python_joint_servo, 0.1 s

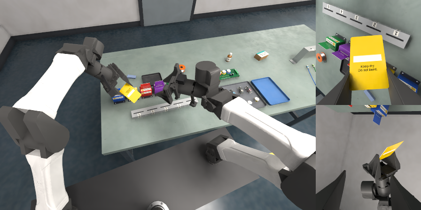R joints 9 -37 146 -3 58 -17, 360 -171 1044, 72 65 -23, -69 71 -15, 70. L joints 30 42 47 71 65 51, 434 -31 1009, 6 -52 -85, -28 81 -51, 53. Camera 19 -24 1493, 50 -19 -84, -35 -94 0
right.servo_j([0.162, -0.647, 2.557, -0.061, 1.012, -0.304])
right.gripper.move(0.070)
left.servo_j([0.518, 0.732, 0.825, 1.235, 1.138, 0.898])
left.gripper.move(0.053)

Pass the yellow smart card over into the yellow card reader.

right.servo_j([0.150, -0.605, 2.450, 0.151, 1.108, -0.305])
left.servo_j([0.573, 0.755, 0.795, 1.194, 1.339, 0.817])
left.gripper.move(0.050)
